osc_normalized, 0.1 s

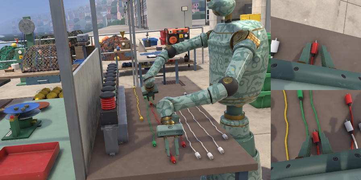R 513 -231 50, -10 -57 -81, -99 -2 13, 25. L 509 561 38, 1 56 -83, 100 0 1, 27. Base. Camera 684 1569 593, -3 -97 -25, -100 5 -7

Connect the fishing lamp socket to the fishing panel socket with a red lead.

[0.001, 0.001, -0.044, 0.001, 0.024, 0.004, 0.55, 0.000, 0.004, -0.031, 0.000, 0.000, 0.000, 0.51, 0.000, 0.000, 0.000]
